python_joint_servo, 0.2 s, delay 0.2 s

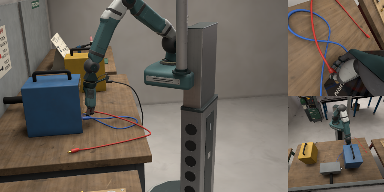R joints -54 41 112 16 -76, 357 359 909, 47 -34 -81, -45 70 -56, 11, tips 15 35 124, 23 60 125, 4 62 125. Torso joints 728. Base. Camera -631 1585 1507, 46 -83 -32, -88 -47 -3
arm.servo_j([-0.941, 0.717, 1.956, 0.282, -1.322])
arm.gripper.move(0.011)
arm.move_thumb(0.015, 0.035, 0.124)
arm.move_index(0.023, 0.060, 0.125)
arm.move_middle(0.004, 0.062, 0.125)
torso.move(0.728)
base.move(0.000, 0.000, 0.000)

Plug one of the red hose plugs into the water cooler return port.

arm.servo_j([-0.943, 0.712, 1.964, 0.273, -1.321])
arm.gripper.move(0.000)
arm.move_thumb(0.016, 0.064, 0.111)
arm.move_index(0.020, 0.040, 0.116)
arm.move_middle(0.005, 0.052, 0.121)
